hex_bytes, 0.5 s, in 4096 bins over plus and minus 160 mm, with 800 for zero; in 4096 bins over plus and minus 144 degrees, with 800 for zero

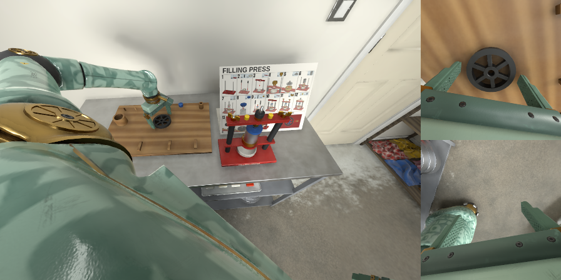R 526 638 -142, 0 100 0, 77 0 -64, 110. L -251 522 503, 0 100 0, -54 0 -84, 108. Base. Head 40 55. Camera 1359, 0 82 58, 100 0 0

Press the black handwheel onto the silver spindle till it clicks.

8008008008008008000008027FB87C8047FD7F9045800800800800800
